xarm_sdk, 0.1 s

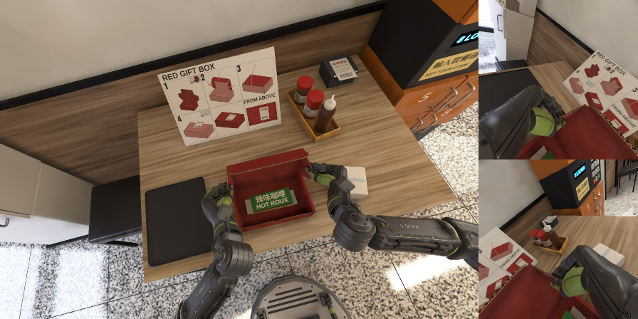R 574 -125 194, 73 44 -53, 40 -90 -19, 0, tips 15 37 125, 20 50 125, 4 51 124, -13 50 122, -28 49 109. L 581 128 195, 69 -49 -53, -47 -86 19, 0, tips 15 -39 124, 21 -53 125, 4 -54 125, -13 -53 122, -28 -51 110. Base. Camera 373 73 796, 43 0 -90, -23 -97 -11
right.set_servo_cartesian([573.8, -125.3, 194.1, -160.5, -55.9, 7.8])
right.set_gripper_position(0)
right.move_thumb(15.3, 36.5, 124.6)
right.move_index(20.3, 49.7, 125.3)
right.move_middle(3.8, 50.9, 124.2)
right.move_ring(-13.0, 50.0, 121.7)
right.move_little(-27.8, 48.5, 109.0)
left.set_servo_cartesian([581.1, 127.5, 194.9, 160.0, -55.8, -11.6])
left.set_gripper_position(0)
left.move_thumb(14.9, -39.4, 124.1)
left.move_index(21.1, -52.8, 124.9)
left.move_middle(4.4, -53.9, 125.1)
left.move_ring(-12.7, -53.4, 121.6)
left.move_little(-27.9, -51.1, 109.6)
base.move(0.0, 0.0, 0.0)

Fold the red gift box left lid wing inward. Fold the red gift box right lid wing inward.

right.set_servo_cartesian([565.3, -113.5, 188.3, -156.2, -56.7, -2.3])
right.move_thumb(17.3, 55.3, 117.6)
right.move_index(20.3, 45.7, 123.3)
right.move_middle(4.1, 48.2, 123.1)
right.move_ring(-12.0, 48.0, 120.7)
right.move_little(-27.9, 48.5, 109.0)
left.set_servo_cartesian([573.2, 117.9, 192.2, 156.0, -56.9, -1.8])
left.move_thumb(17.2, -56.0, 117.6)
left.move_index(20.0, -45.9, 121.4)
left.move_middle(4.6, -50.1, 123.6)
left.move_ring(-12.1, -49.5, 120.2)
left.move_little(-27.8, -51.0, 109.6)
base.move(0.2, -0.1, 0.0)
